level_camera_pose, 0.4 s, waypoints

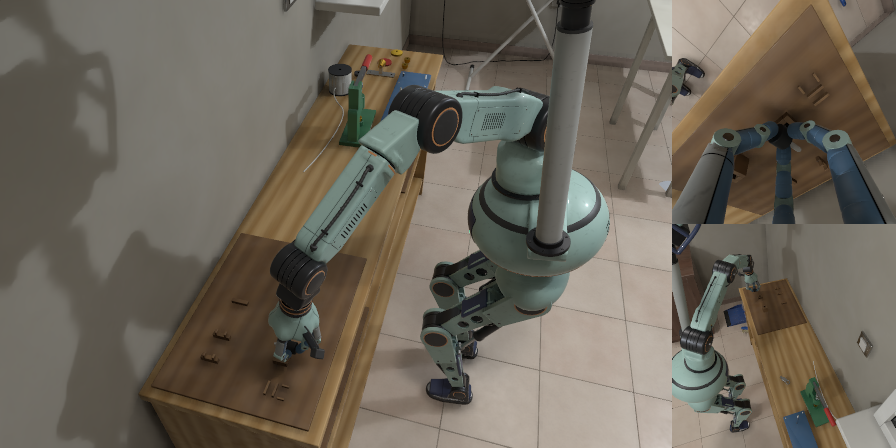R -110 929 595, -13 99 4, -99 -13 -2, 17, tips 0 -16 146, 11 7 146, -17 9 147. Base. Camera 1018, -1 70 72, 100 2 0
R473732399487599504401487498017t500500500i500500500m500500500 B500500500

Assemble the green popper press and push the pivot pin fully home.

R480727424500600500400500498002t500515492i484491490m519487488
